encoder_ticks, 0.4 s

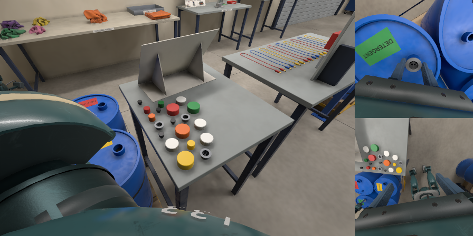R joints 151 -11 -131 50 -15 103 -135, 414 46 478, 0 0 -100, 0 -100 0, 110. L joints 71 105 -119 41 133 -66 -45, 46 803 31, 0 -1 -100, 50 -87 1, 41. Torso joints 418. Base. Head 40 44. Camera 92 52 499, 55 46 -69, 64 -77 0
3770,1921,556,2612,1880,3217,511,110,2853,3240,690,2515,3558,1302,1533,41,418,0,0,2048,2503,2548

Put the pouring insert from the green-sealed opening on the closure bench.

3771,1923,556,2616,1880,3215,511,110,2822,3261,760,2532,3522,1280,1546,35,418,0,0,2048,2502,2548
